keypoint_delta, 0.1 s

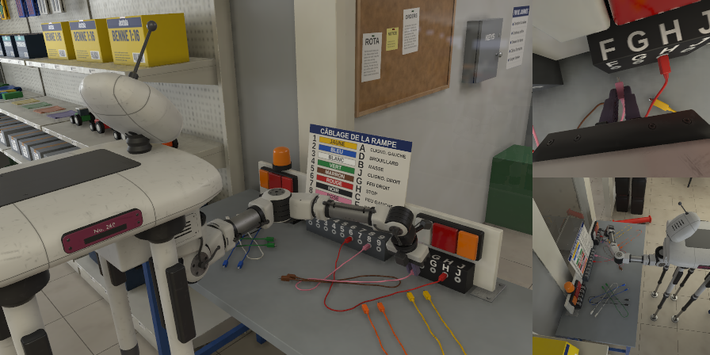R 398 753 1151, 32 90 30, 67 1 -74, 12. Base. Camera 800, -2 35 94, 100 6 0

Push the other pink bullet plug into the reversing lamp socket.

R503499502508500491492500508 B500500500
